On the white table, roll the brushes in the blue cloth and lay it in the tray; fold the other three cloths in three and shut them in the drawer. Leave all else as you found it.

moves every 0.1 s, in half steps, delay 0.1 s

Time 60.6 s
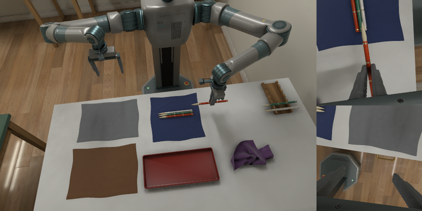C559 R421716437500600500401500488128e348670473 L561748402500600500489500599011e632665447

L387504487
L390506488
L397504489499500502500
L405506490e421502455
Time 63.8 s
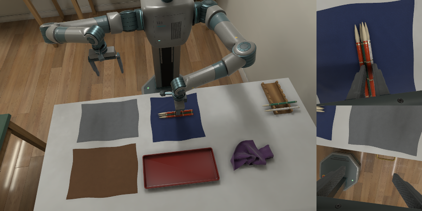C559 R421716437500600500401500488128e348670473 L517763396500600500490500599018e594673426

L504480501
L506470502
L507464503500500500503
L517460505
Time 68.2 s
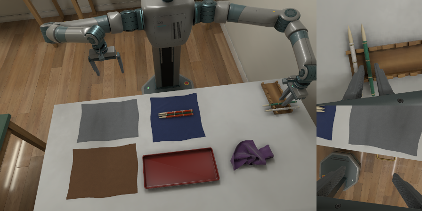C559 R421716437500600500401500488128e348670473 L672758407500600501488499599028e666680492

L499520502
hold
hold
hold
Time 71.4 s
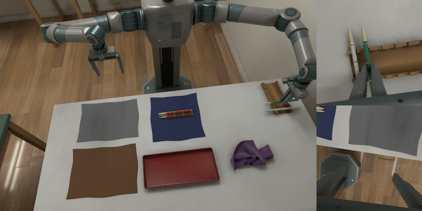C559 R421716437500600500401500488128e348670473 L671755407500600500488500599011e666678492

L434460497
L410460494e493478486
L391464493
L384472494
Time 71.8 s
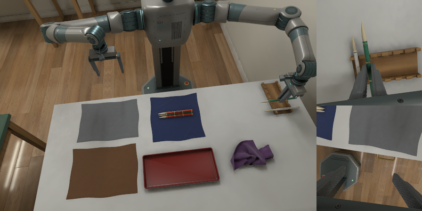C559 R422715437500600500401500488128e348670473 L661749406500600500488500599011e665675491

L382482493
L385492492
L385496492e482486460
L381498491
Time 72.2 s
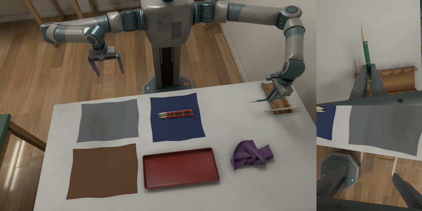C559 R421716437500600500401500488128e348670473 L643746405500600500488500599011e663673487

L378498492
L372498492
L370500491e466486439
L368500490e460484432
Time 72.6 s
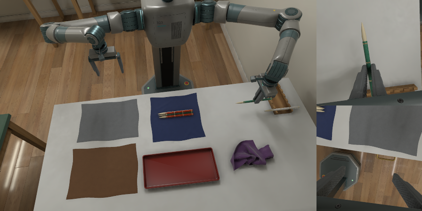C559 R421716437500600500401500488128e348670473 L623746403500600500488500599011e659671479

L366500491e454482427
L364500490
L362502490
L362502490499502502500
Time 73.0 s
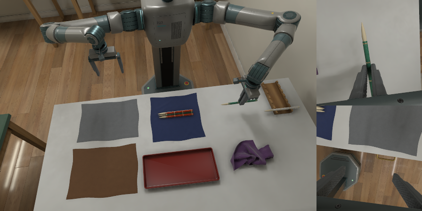C559 R421716437500600500401500488128e348670473 L602746401500600500488500599011e652668467

L364502490e431488419
L364502490
L366502489
L368502490
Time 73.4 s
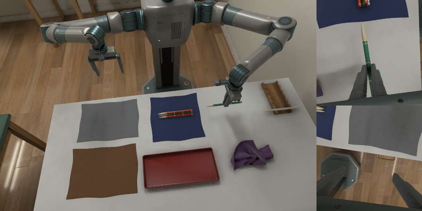C559 R421716437500600500401500488128e348670473 L580747399500600500489500599011e641667454

L373502490e414494424
L376504491e411496427
L381504491500502500500e412494434
L385504492e412500439
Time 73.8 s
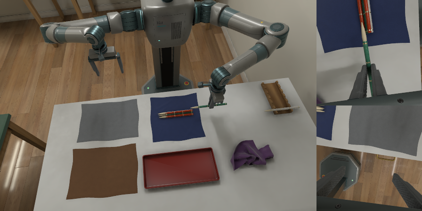C559 R421716437500600500401500488128e348670473 L560748397500600500489500599011e627665443

L391504493e416498447
L397504493
L404504492
L411506492
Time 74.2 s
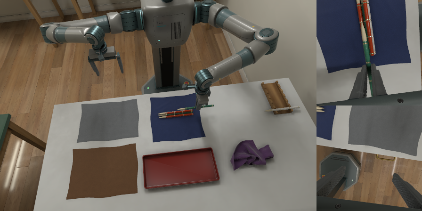C559 R421716437500600500401500488128e348670473 L542749395500600500490500599011e613665435

L417510492
L421514494
L422520495e430514470
L429526495e433516473
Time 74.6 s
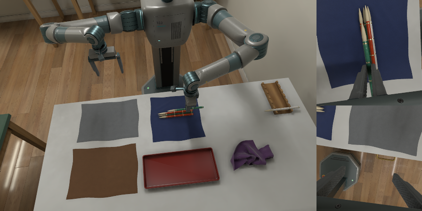C559 R421716437500600500401500488128e348670473 L528751394500600501490500599011e602667429

L441528496
L456530497
L472528500
L487528501
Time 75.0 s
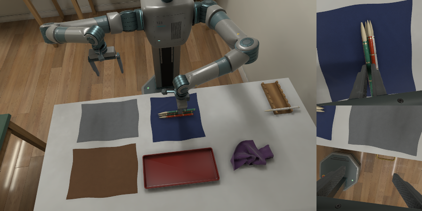C559 R421716437500600500401500488128e348670473 L519755393500600500490500599011e594670426

L495524502
L499520502
hold
hold
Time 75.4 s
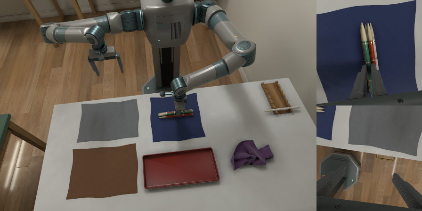C559 R421716437500600500401500488128e348670473 L517760393500600500490500599011e593672425

L501500503
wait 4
L504498501
hold
hold
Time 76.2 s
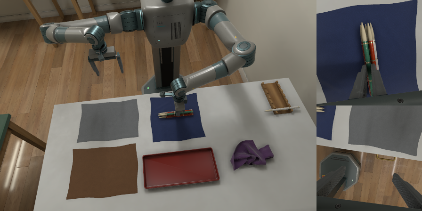C559 R421716437500600500401500488128e348670473 L518760393500600500490500599011e594672425

hold
hold
L503498503500500500510
L503498503500500500507
hold
